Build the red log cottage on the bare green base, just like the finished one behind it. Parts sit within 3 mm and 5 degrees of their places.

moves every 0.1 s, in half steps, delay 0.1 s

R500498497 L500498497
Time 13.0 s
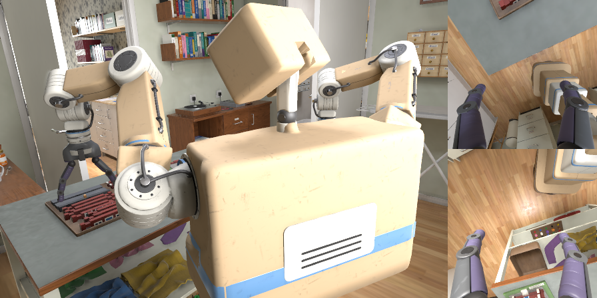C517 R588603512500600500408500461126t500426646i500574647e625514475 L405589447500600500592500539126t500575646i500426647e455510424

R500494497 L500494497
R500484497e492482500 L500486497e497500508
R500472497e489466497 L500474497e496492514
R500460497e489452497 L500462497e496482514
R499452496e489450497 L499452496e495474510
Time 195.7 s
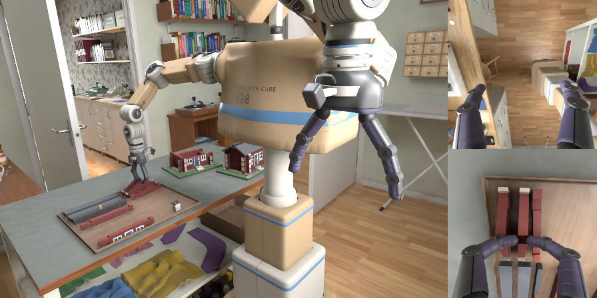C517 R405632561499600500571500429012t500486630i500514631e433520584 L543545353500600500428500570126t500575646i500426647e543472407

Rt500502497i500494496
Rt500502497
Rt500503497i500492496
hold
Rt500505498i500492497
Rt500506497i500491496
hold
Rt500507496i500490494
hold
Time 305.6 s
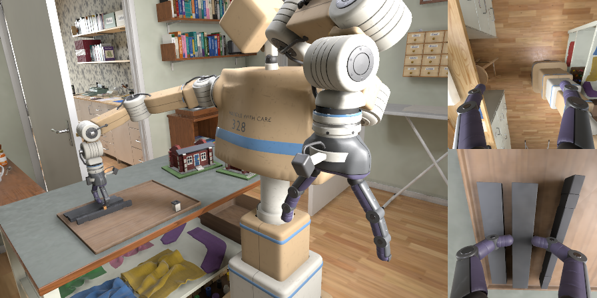C517 R374640526500600500571500429028t500478630i500522630e416548550 L540565350500600500428500570126t500575646i500426647e539492403

R503484500
R503470500t500510495i500485493
R504462499
R504466499
R503476500
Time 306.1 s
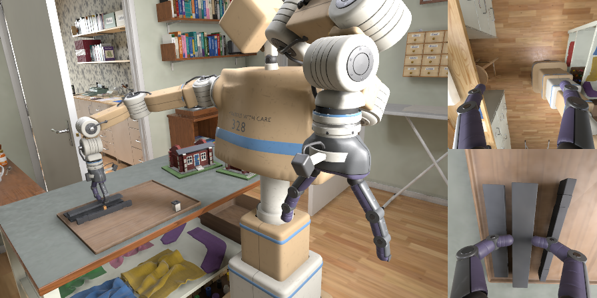C517 R374636526500600500571500429028t500478630i500522631e416545552 L540565350500600500428500570126t500575646i500426647e539492403

R504486502
hold
hold
B499500500
B492500500
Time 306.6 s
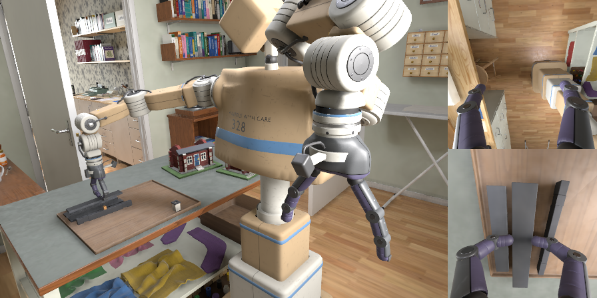C517 R374633526500600500571500429028t500478630i500522631e416544553 L540565350500600500428500570126t500575646i500426647e539492403

B478501500
B462501500
B450501500
B444501500
B443501500
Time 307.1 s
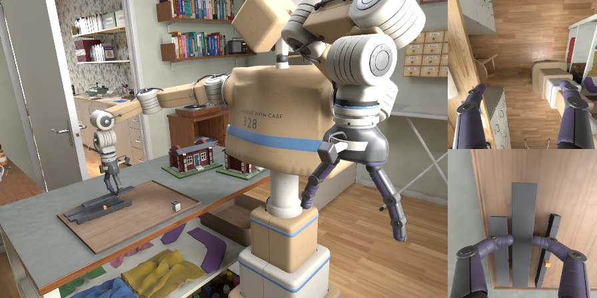C517 R387633539500600500571500429028t500478630i500522631e427544564 L553564362500600500428500570126t500575646i500426647e549491414

B445501500
B456501500
B468501500
B484501500
hold
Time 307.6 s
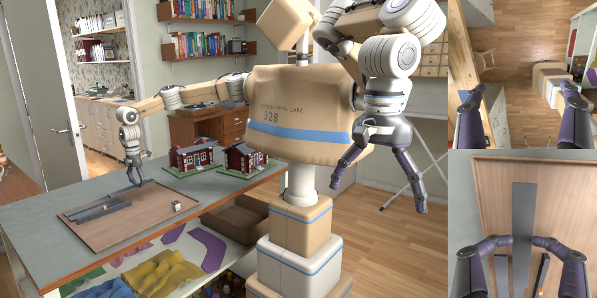C517 R403633554500600500571500429028t500478630i500522631e444544579 L569565378500600500428500570126t500575646i500426647e567492430

hold
hold
hold
hold
hold
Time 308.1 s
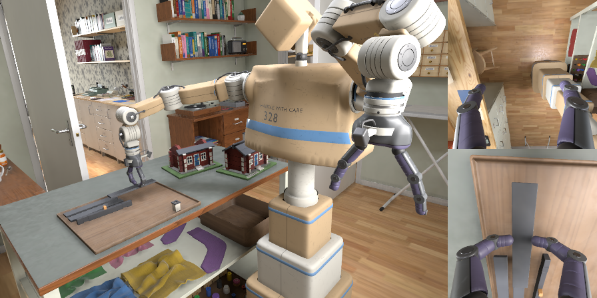C517 R403633554500600500571500429028t500478630i500522631e445544581 L569565378500600500428500570126t500575646i500426647e568492431

hold
hold
hold
hold
R507490502
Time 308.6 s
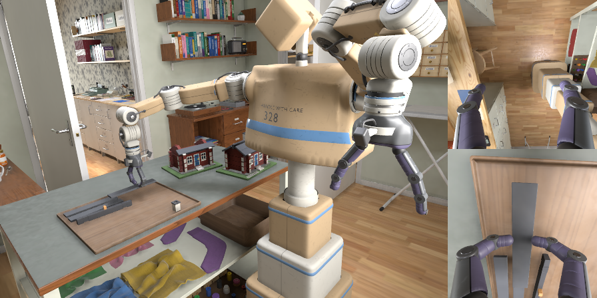C517 R403633554500600500571500429028t500478630i500522631e445544581 L569565378500600500428500570126t500575646i500426647e568492431

R514482507
R534470516499500498500e507478536
R557464528496502495500e519468563
R579462541493504495500
R591464552494504492500
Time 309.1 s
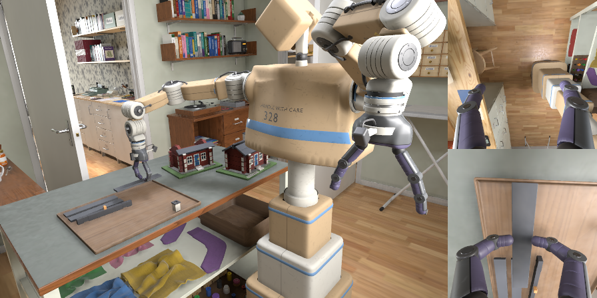C517 R411627558502600498570498429028t500478630i500522631e447540589 L569565378500600500428500570126t500575646i500426647e568491431

R593464561492504491500
R588462564492504491500
R584460568492504491500
R579460575492504491500
R572458583491504492500e579464566
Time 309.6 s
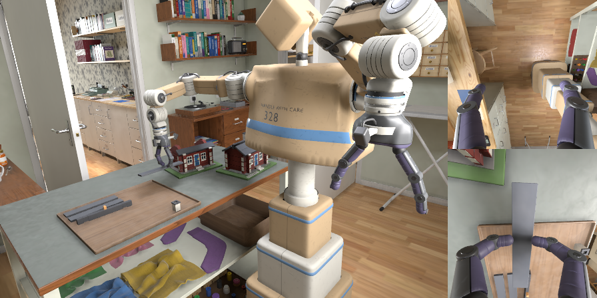C517 R433618574507599492567489427028t500478630i500522631e462534614 L569565378500600500428500570126t500575646i500426647e568491431

R565460587491502492500e579448556
R556460591492502491500e573434540
R548460598491504489500e566426526
R535460601491504492500e554430512
R529464606491504492500e542450506
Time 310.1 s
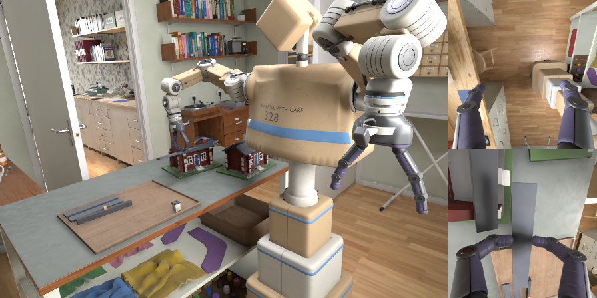C517 R448609598514598483564478426028t500478630i500522631e482520628 L569565378500600500428500570126t500575646i500426647e568492431

R520472608492504494500
R512476607492504494500
R503482612492504494500e466480479
R497488612494504492500e439494468
R489500608495504494500e415526461
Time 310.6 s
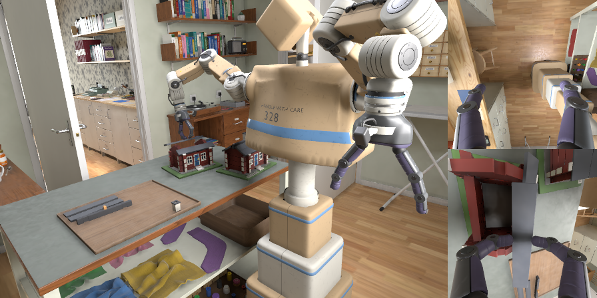C517 R451603626520595475559468426028t500478630i500522631e486511627 L569565378500600500428500570126t500575646i500426647e568492431

R484512602493504495500e407560458
R486524583e425582467
R494532558499500498500
R496528529
R501518510
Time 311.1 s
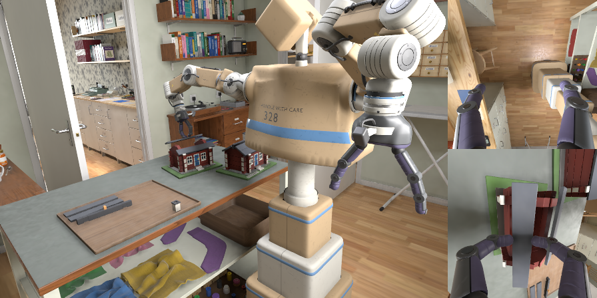C517 R448608647523592470556462427028t500478630i500522631e468525618 L568565378500600500428500570126t500575646i500426647e568492431

R503508500
hold
R502498499
hold
hold
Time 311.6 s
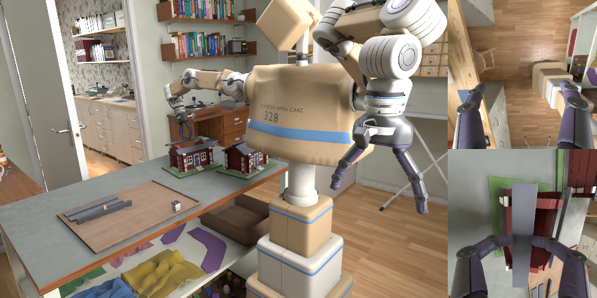C517 R447610647523593470556463426028t500478630i500522631e467529618 L569565378500600500428500570126t500575646i500426647e568492431

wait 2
R504498502
R504502505
R504510505500502500500
R504514502
R503512500500500500500
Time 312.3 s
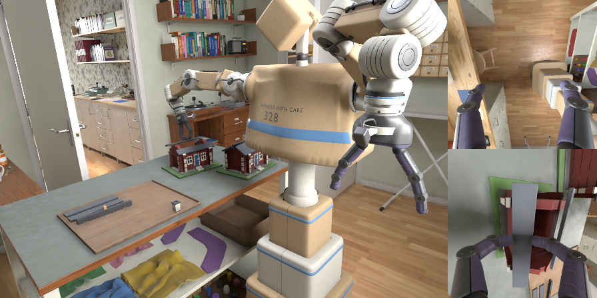C517 R447611648523593470556463426028t500478630i500522631e467531618 L569565378500600500428500570126t500575646i500426647e568492431

R503508500
hold
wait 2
Rt500505498i500492497
Rt500499500i500499500
Rt500498500i500502500
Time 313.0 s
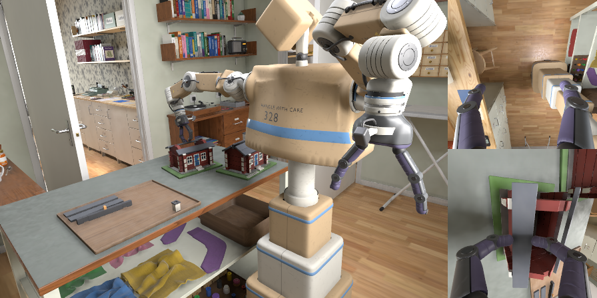C517 R447614648523593470556462426028t500478630i500522631e467532618 L569565378500600500428500570126t500575646i500426647e568492431

R504498499t500496500i500505500
hold
Ri500503500
R503496500
hold
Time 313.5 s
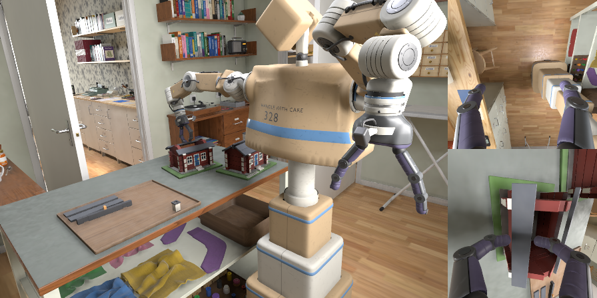C517 R447614648523593470556462426036t500474630i500526631e467532618 L569565378500600500428500570126t500575646i500426647e568492431

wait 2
R504492499e500494500 L503494500
R504480499e505470503 L503482500e498486501
R503464500e508448506 L503466500e500470500
R504450499e507436505 L506452500e503458500
R504442499e505434503 L504442499e506450500
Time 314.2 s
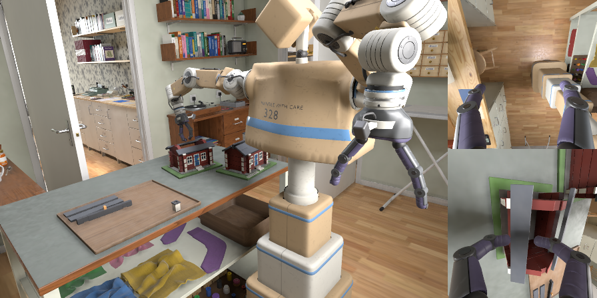C517 R447610649523593470556462426036t500473630i500526631e468526619 L568561378500600500428500570126t500575646i500426647e568488431

R503444500e504440502 L504446499e503452500
R502452499e501450502 L503454500e500456500
R502454499e501452502 L503458500e498458501
R503456500e501454502 L503458500e498458501
R504470499e501468502 L503472500e494468500
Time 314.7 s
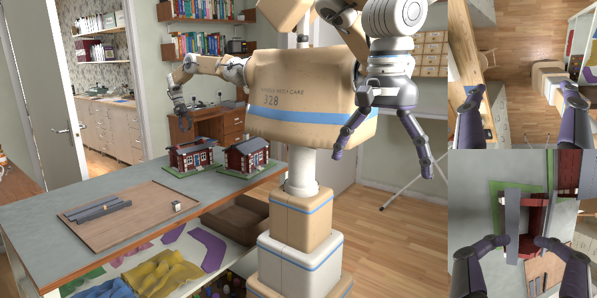C517 R447597648523593470556462426036t500473630i500526631e469510620 L569548378500600500428500570126t500575646i500426647e569476431

Re501484502
hold
hold
hold
hold
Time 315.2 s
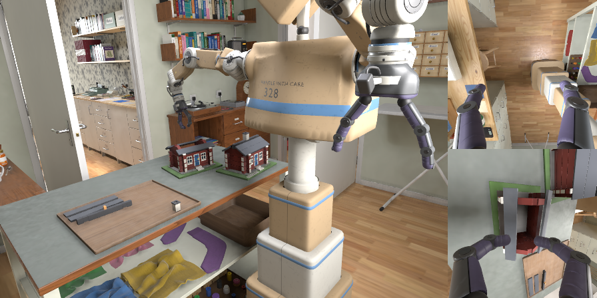C517 R447594648523593470556462426036t500473630i500526631e470506620 L568545378500600500428500570126t500575646i500426647e568472431

B501500500
B506500500
B513500500
B522500500
B530500500
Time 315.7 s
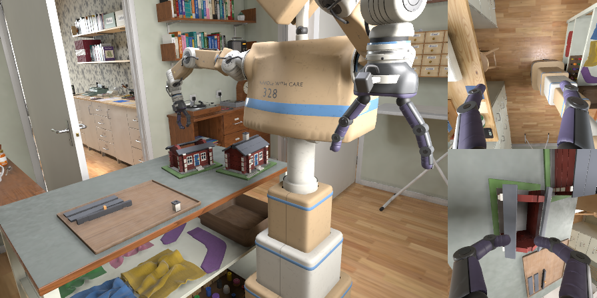C517 R445594646522593470556462426036t500473630i500526631e468506619 L567545376500600500428500570126t500575646i500426647e567472429

B537501500
B542501500
B545501500
B547500501
B547500501
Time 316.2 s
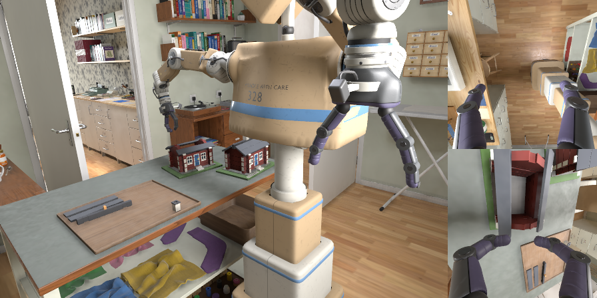C517 R431594631523593470556462426036t500473630i500526631e455505605 L552545360500600500428500570126t500575646i500426647e554472415

L504498502 B544500500
B540501500
B536501500
B529500500
B520500500
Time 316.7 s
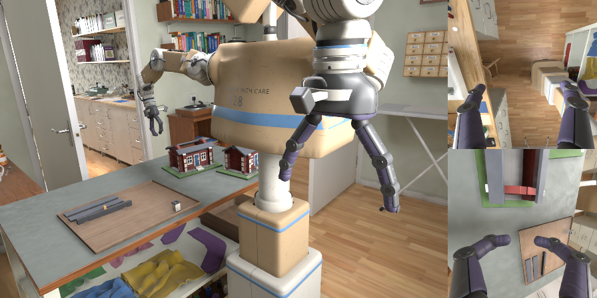C517 R416594615523593470556463426036t500473630i500526631e440505588 L537545345500600500428500570126t500575646i500426647e538472399

B512500500
R505498503500500500500
hold
hold
hold
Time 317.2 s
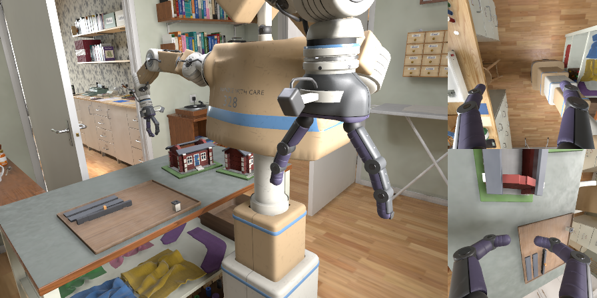C517 R413594613523593470556462426036t500473630i500526631e436506584 L535545342500600500428500570126t500575646i500426647e534472395

hold
hold
hold
hold
R498502491501500502500t500502500i500498500
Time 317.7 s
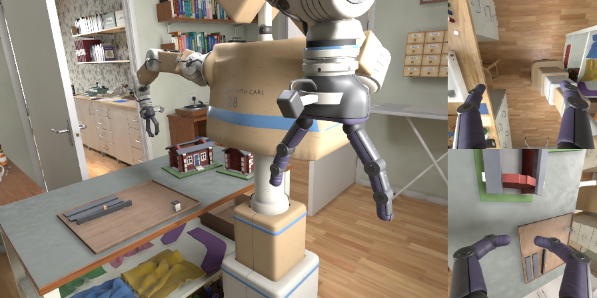C517 R413594612523593470556462426036t500473630i500526631e435506584 L535545342500600500428500570126t500575646i500426647e534472395

R492508478503498503500
R478522456505498503500
R466532435508496506500
R456540419509496508500
R452544415509496508500
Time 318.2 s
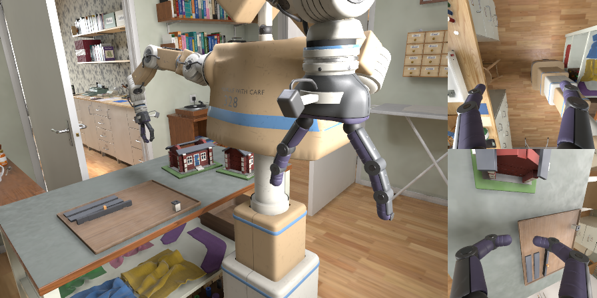C517 R407600602521595475559468426032t500475630i500524631e434503582 L534545342500600500428500570126t500575646i500426647e534472395

R451548411511496509500
R451548411511494509500
R451546411509494511500
R451546411509496511500
R450546412509496511500
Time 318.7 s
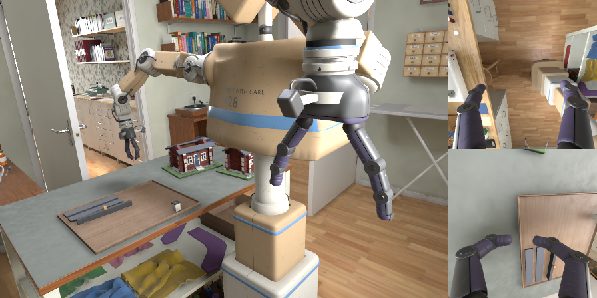C517 R393613579514598485564479426032t500475630i500524631e428507578 L534545342500600500428500570126t500575646i500426647e534472395

R451546413509496511500
R452546412511496509500
R452546412511494509500
R453546406511494509500
R452544412509494511500
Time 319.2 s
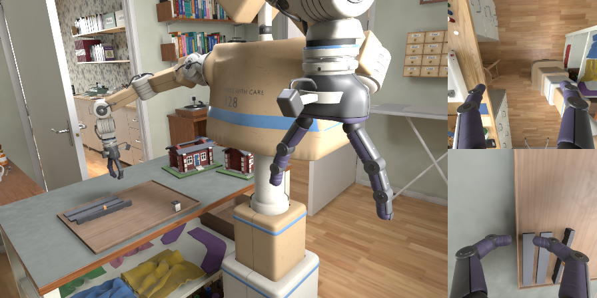C517 R379627557507600493568491428032t500475630i500524631e422530569 L534545342500600500428500570126t500575646i500426647e534472395

R456544420509496511500
R462542433508496509500
R477528460505498506500
R490514479504498505500
hold
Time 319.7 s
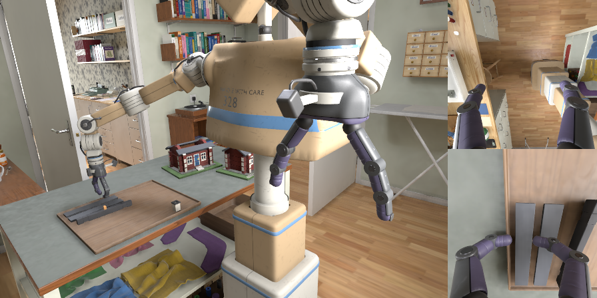C517 R369637540501600499571499430032t500475630i500524631e416541546 L534545342500600500428500570126t500575646i500426647e534472395

R504498502
hold
R504496499
hold
hold
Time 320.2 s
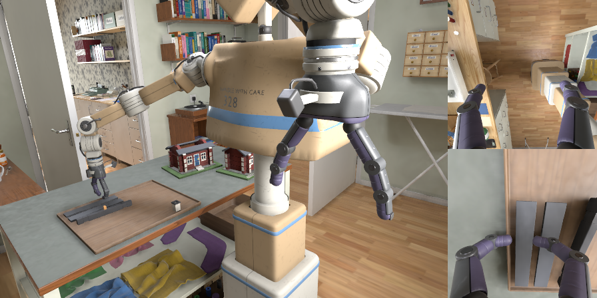C517 R369638540500600500571500430032t500475630i500524631e416542544 L535545342500600500428500570126t500575646i500426647e534472395

hold
hold
hold
R507496499
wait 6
R503496495
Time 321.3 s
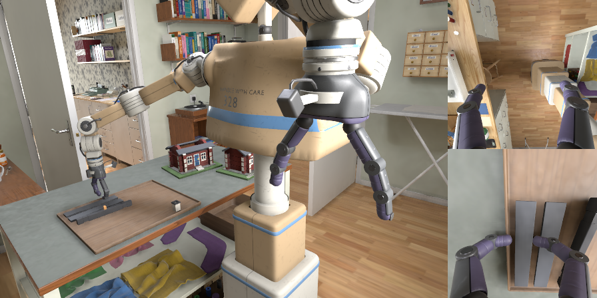C517 R369638540500600500571500430032t500475630i500524631e416542545 L534545342500600500428500570126t500575646i500426647e534472395

R501498489
R497504481499502498500
R488500479498502501500
R482496476e495500441 Le500502497
R490506488501500502500e502502465
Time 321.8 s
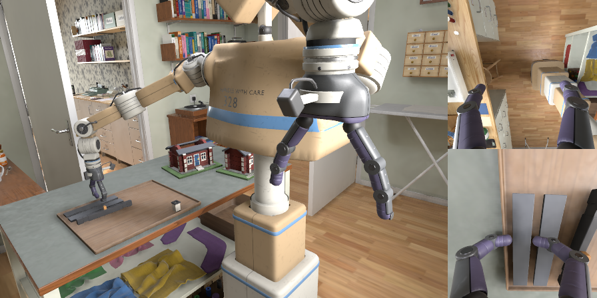C517 R367639536500600499571499429032t500475630i500524631e414543534 L534545342500600500428500570126t500575646i500426647e534472395

R504516492e508508472 L504496502
R513522497
R510510499
R507502502
hold
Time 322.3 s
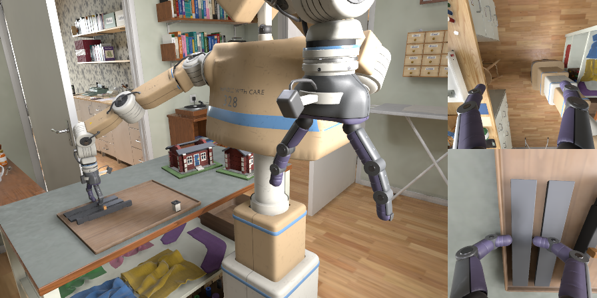C517 R365642534500600500570500429032t500476630i500524631e415544529 L534545342500600500428500570126t500575646i500426647e534472395

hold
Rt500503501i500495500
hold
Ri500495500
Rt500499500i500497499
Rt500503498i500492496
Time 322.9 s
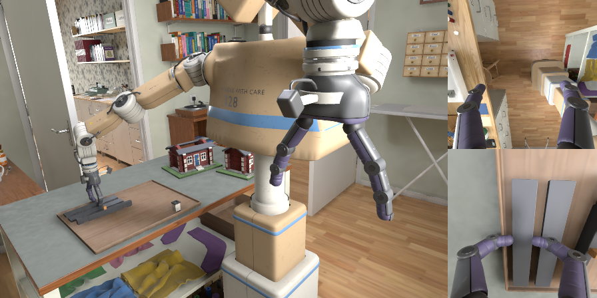C517 R365642534499600500570500429028t500477630i500521631e415544529 L535545342500600500428500570126t500575646i500426647e534472395

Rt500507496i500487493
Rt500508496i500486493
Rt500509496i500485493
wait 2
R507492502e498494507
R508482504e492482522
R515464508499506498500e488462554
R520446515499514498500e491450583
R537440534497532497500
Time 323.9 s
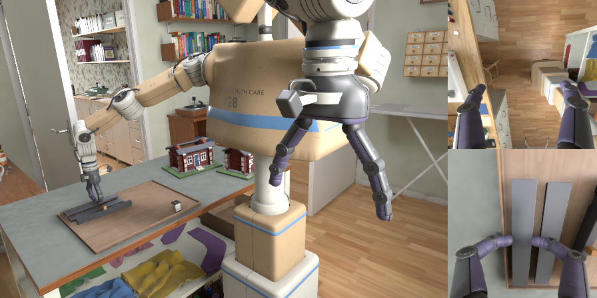C517 R366640534500600500569500428028t500477630i500521631e414540536 L534545342500600500428500570126t500575646i500426647e534472395

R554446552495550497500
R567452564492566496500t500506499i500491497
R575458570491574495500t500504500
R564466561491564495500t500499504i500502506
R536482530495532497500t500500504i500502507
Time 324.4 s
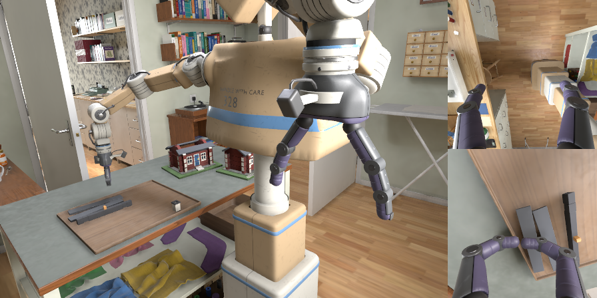C517 R378627548500600495529495404000t500488626i500505624e421526567 L535545342500600500428500570126t500575646i500426647e534472395

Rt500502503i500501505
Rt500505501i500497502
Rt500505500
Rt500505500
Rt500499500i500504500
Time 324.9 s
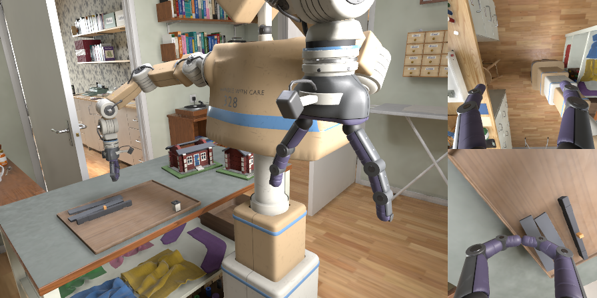C517 R382625552501600493515493401000t500491630i500505631e423522572 L534545342500600500428500570126t500575646i500426647e534472395

R502500496500494500500t500487500i500516499
R495506488501488502500t500483499i500518499
R485520473504470502500t500487500
R477534460507452502500
R473542452508444504500
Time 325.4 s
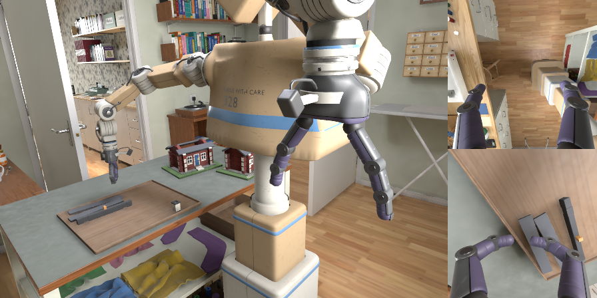C517 R380627549501600494526494404028t500477630i500521630e422525569 L535545342500600500428500570126t500575646i500426647e534472395

R476544452508446504500
R482536466507460505500
R491522484503478503500
R499508496501492502500
R504500499501498502500
